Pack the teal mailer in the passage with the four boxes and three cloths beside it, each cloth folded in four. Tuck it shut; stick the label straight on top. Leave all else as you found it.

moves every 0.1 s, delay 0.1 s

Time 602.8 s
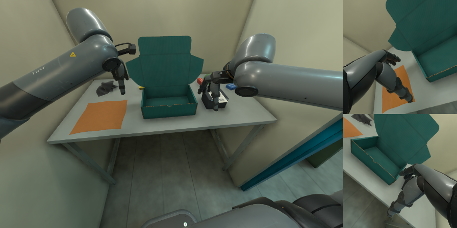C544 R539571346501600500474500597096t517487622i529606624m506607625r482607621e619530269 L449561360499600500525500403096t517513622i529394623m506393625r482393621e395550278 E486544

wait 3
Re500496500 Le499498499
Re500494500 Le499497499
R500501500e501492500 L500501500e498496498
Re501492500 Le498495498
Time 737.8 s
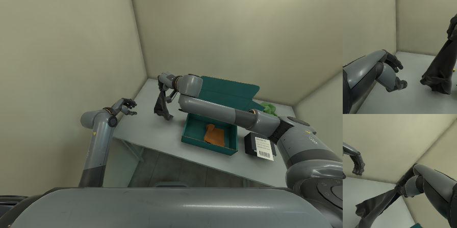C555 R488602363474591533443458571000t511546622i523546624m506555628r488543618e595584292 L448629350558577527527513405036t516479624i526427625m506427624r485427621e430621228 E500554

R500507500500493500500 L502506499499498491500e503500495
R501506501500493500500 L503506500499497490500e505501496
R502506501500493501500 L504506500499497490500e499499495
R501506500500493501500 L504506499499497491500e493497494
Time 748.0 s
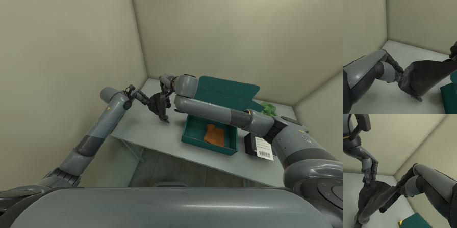C555 R491604364484594530455466583000t511546622i523547624m506555628r488543618e592585294 L465629366566575503523483404000t515459625i524449625m506448626r487452621e409611257 E500554

hold
hold
hold
hold
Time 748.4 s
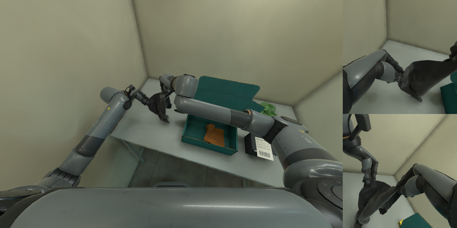C555 R491604364484594530455466583000t511546622i523547624m506555628r488543618e592585294 L465629366566575503523483404000t515459625i524449625m506448626r487452621e409611257 E500554

hold
hold
hold
hold
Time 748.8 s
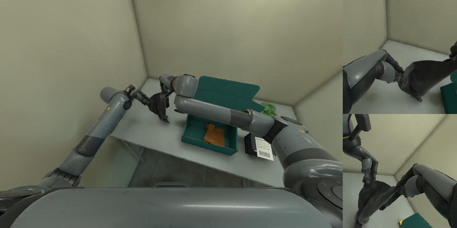C555 R491604364484594530455466583000t511546622i523547624m506555628r488543618e592585294 L465629366566575503523483404000t515459625i524449625m506448626r487452621e409611257 E500554

hold
hold
hold
hold
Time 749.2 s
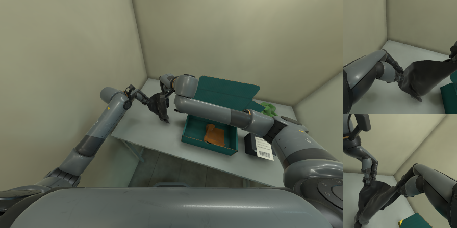C555 R491604364484594530455466583000t511546622i523547624m506555628r488543618e592585294 L465629366566575503523483404000t515459625i524449625m506448626r487452621e409611257 E500554

hold
hold
hold
hold
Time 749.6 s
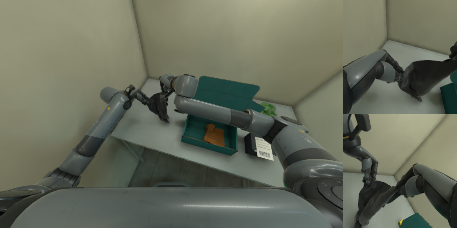C555 R491604364484594530455466583000t511546622i523547624m506555628r488543618e592585294 L465629366566575503523483404000t515459625i524449625m506448626r487452621e409611257 E500554

hold
hold
hold
hold
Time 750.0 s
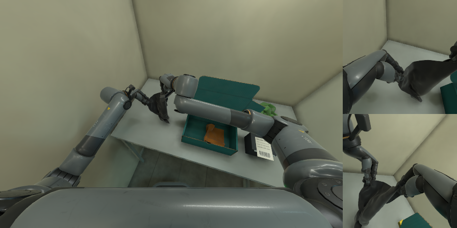C555 R491604364484594530455466583000t511546622i523547624m506555628r488543618e592585294 L465629366566575503523483404000t515459625i524449625m506448626r487452621e409611257 E500554

hold
hold
hold
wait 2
Le504502500
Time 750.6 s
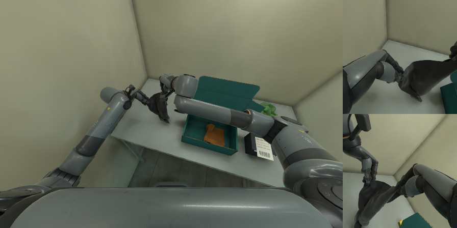C555 R491604364484594530455466583000t511546622i523547624m506555628r488543618e592585294 L465629366566575503523483404000t515459625i524449625m506448626r487452621e409611257 E500554

Le517510498
Le528515497
R501500500 Le533516497
Le535514498
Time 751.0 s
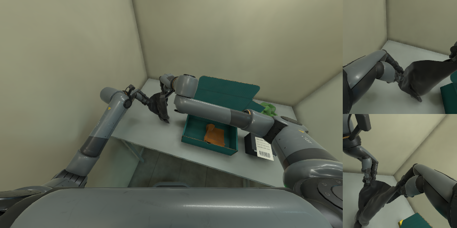C555 R491604364484594530455466583000t511546622i523547624m506555628r488543618e592585294 L465629366566575502523483404000t515459625i524449625m506448626r487452621e416614256 E500554

L500500500e536512499
Le536509500
Le528506501
L500500500
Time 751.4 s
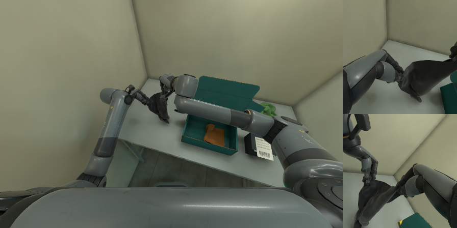C555 R491604364484594530455466583000t511546622i523547624m506555628r488543618e592585293 L465629366566575502523483404000t515459625i524449625m506448626r487452621e431620256 E500554

hold
hold
hold
hold
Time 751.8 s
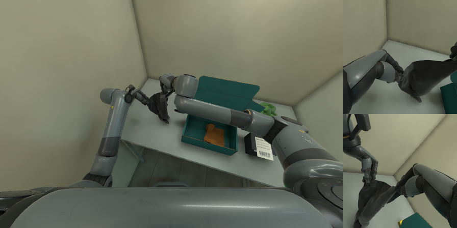C555 R491604364484594530455466583000t511546622i523547624m506555628r488543618e592585293 L465629366566575502523483404000t515459625i524449625m506448626r487452621e434620256 E500554

hold
R501498501499506501500 L497490504504503506500e489496506
R501496503498512502500 L493480508508506511500e481493512
R500495503497514502500 L491475510509508512500
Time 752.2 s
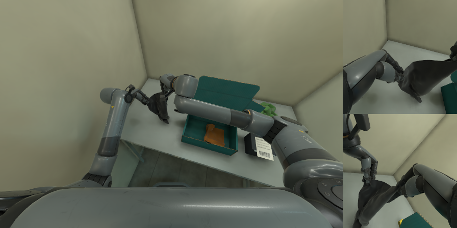C555 R491604364484594530458466584000t512546622i523547624m506555628r488543618e591586294 L464628366563577503522485404000t515459625i524449625m506448626r487452621e432620257 E500554

R500495503497513502500 L492475510509508512500
R501495504498513503500e488501505 L492476510509507512500
R502495504498514503500 L493476510509507512500
R502496503497514502500 L493476510509508512500
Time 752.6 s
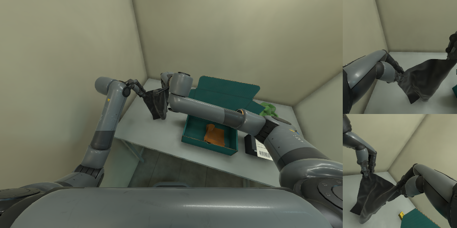C555 R492602365486595529477468592000t512546622i523547624m506555628r488543618e586588295 L460618371549587507512502401000t514459625i524449625m506448626r487452621e426616263 E500554

R501496503497514502500 L491477510509508512500
R500495503498513502500 L491477510509507511500
R501495503498513502500 L492476510509507512500
R501495504498513502500 L493476509509508512500
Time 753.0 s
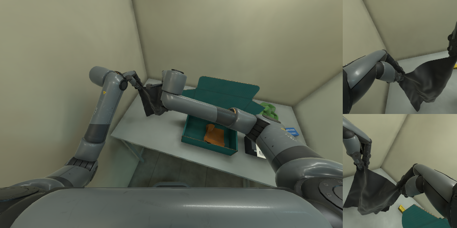C555 R492600367489595528498471596000t512546622i523547624m506555628r488543618e580589298 L456608376534593515499516401000t514459625i524449625m506448626r487452621e420611269 E500554

R501495503498513502500 L493477509509507511500
R501497502499508501500 L495486506506504507500
hold
R501500500500501500500
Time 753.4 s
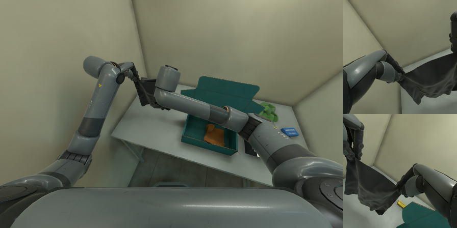C555 R493599368490596527514474596000t512546622i523547624m506555628r488543618e574589299 L452599380521595523486526404000t514459625i524449625m506448626r487452621e416607273 E500554

hold
hold
hold
hold
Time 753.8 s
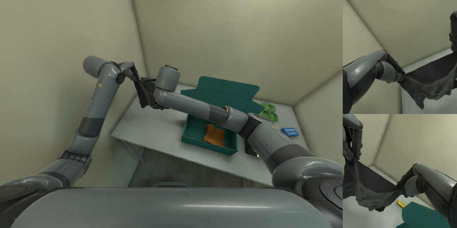C555 R493599368490596527515474595000t512546622i523547624m506555628r488543618e574589299 L452599380521595523486526404000t514459625i524449625m506448626r487452621e415607273 E500554

hold
hold
hold
hold
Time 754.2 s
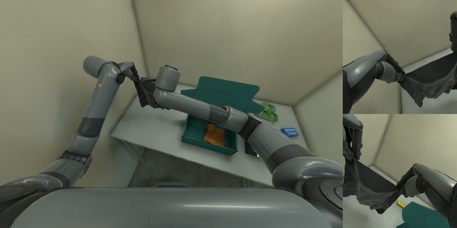C555 R493599368490596527515474595000t512546622i523547624m506555628r488543618e574589299 L452599380521595523486526404000t514459625i524449625m506448626r487452621e416607273 E500554

hold
hold
hold
hold
